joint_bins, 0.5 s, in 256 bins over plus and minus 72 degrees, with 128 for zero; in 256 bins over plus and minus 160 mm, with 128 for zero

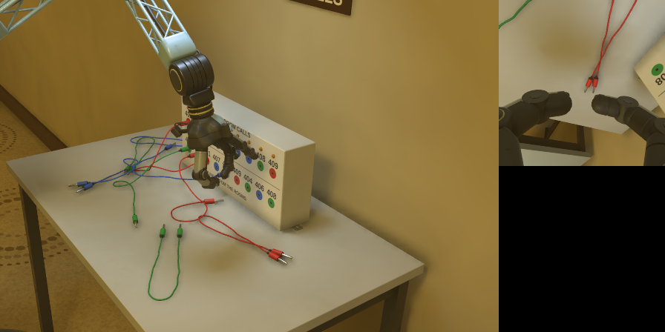R joints -10 53 -57 107 -110 -42 62, 668 -367 209, 21 -16 -97, 82 56 9, 21, tips 0 -23 158, 30 124 157, 0 21 160, -30 125 157. Torso joints 663. Base. Camera 137 -1589 888, 40 81 -43, 90 -43 3

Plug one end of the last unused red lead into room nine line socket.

135 154 127 99 126 124 172 34 128 128 128 128 128 128 128 128 128 128 128 128 128 128 128 128
